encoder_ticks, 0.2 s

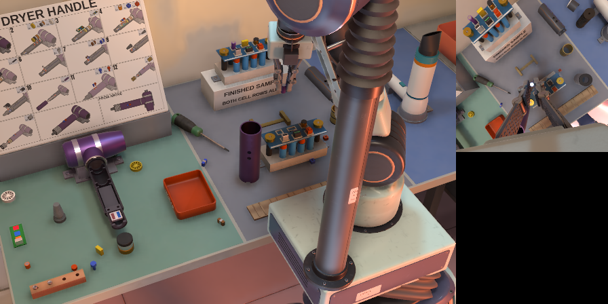R joints -55 22 -66 129 33 29 -11, 450 -47 193, 25 -10 -96, -39 -92 -1, 10. Torso joints 345. Base. Camera -633 561 1125, 67 -29 -68, -39 -92 0
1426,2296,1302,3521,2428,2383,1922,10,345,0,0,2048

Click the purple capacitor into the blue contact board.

1399,2306,1336,3594,2471,2312,1966,0,345,0,0,2048
